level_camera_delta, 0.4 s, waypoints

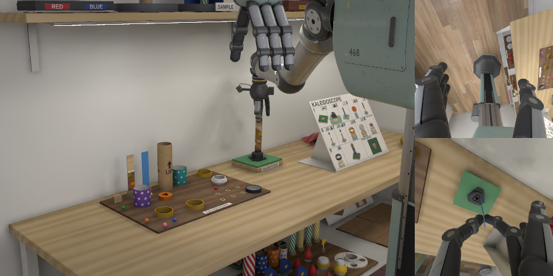R 210 434 1998, 2 100 9, 28 -10 96, 0, tips 0 -8 144, 23 89 140, 0 6 146, -23 78 145. L 81 82 875, 0 100 0, -39 0 92, 126, tips 0 76 145, 23 -74 147, 0 -74 147, -23 -74 147. Base. Camera 634, 0 25 97, 100 0 0

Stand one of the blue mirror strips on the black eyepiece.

R499515500t500508496i500501500m500488494r500500500 L500500500 B500500500
